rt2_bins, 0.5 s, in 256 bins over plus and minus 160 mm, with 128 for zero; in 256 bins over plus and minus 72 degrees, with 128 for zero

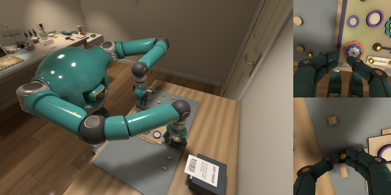R 627 -34 27, 1 0 -100, -99 13 -1, 11, tips 0 -14 144, 12 15 146, -12 14 146. L 382 93 62, 0 0 -100, 10 -100 0, 16, tips 0 17 146, 12 -16 147, -12 -16 147. Base. Camera 690 -394 641, -36 64 -67, 88 47 -3

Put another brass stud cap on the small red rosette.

0 128 128 126 128 128 128 236 128 128 129 128 128 129 128 128 129 118 172 125 128 128 191 222 128 128 128 128 128 128 128 128 128 128 128 128
